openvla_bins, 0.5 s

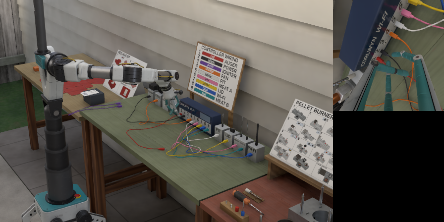R 77 17 3144, 36 74 57, -76 59 -29, 46, tips 0 53 154, 15 9 199, -15 8 199. Base. Camera 1330, 0 -92 -40

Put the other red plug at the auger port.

97 151 54 128 161 143 67 128 128 128 128 128 128 128 128 128 128 128 128
